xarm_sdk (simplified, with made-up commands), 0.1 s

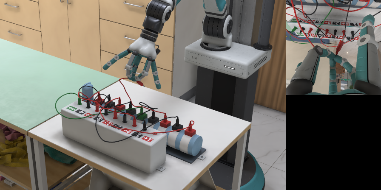R 776 48 280, 47 -9 -88, 71 63 31, 0, tips 0 -7 135, 103 -34 138, 5 5 136, -6 5 136, -99 -32 140. Base. Camera 1972 957 1006, -72 -52 -46, -59 81 1
arm.set_servo_cartesian([775.5, 47.6, 279.7, 160.4, 21.3, 124.4])
arm.set_gripper_position(0)
arm.move_thumb(0.0, -7.4, 135.3)
arm.move_index(103.2, -33.6, 137.6)
arm.move_middle(5.1, 5.3, 136.3)
arm.move_ring(-6.0, 4.7, 135.8)
arm.move_little(-99.3, -32.1, 139.7)
base.move(0.0, 0.0, 0.0)

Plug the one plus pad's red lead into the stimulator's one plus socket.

arm.set_servo_cartesian([808.0, 105.4, 268.9, 160.5, 27.2, 131.9])
arm.set_gripper_position(3)
arm.move_thumb(0.0, -0.9, 130.1)
arm.move_index(105.0, -34.1, 136.1)
arm.move_middle(1.1, 1.1, 132.3)
arm.move_ring(-1.0, 0.8, 131.7)
arm.move_little(-98.6, -32.0, 139.4)
